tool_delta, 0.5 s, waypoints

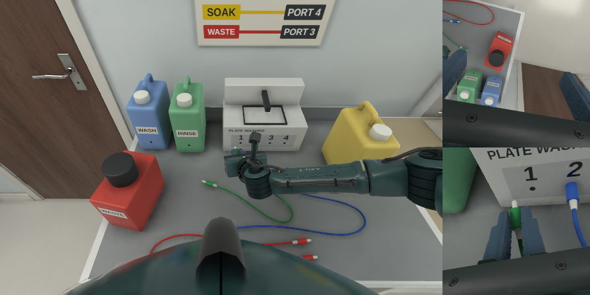R 51 517 443, -16 50 85, 98 0 19, 13. L -286 -36 98, 0 100 0, -100 0 0, 110. Base. Head 0 48. Camera 580, 0 74 67, 100 0 0

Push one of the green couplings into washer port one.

R497515506482490512487 L500500500 B500500500 E502499
